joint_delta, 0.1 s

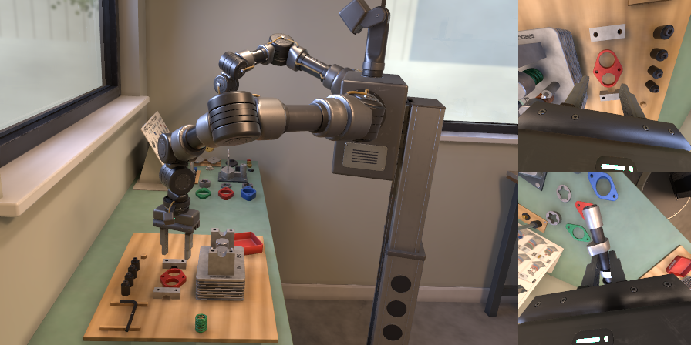R joints 114 21 -118 91 -71 22 -87, 571 -203 1126, 0 0 -100, -90 43 0, 18. L joints 98 51 -124 96 -61 2 41, 504 424 959, 0 0 -100, 100 -5 0, 55. Torso joints 848. Base. Camera 80 1431 1533, 20 -93 -30, -97 -22 6

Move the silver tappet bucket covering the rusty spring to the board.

R502502502504500500502490 L557540530628429492657496 B500500500
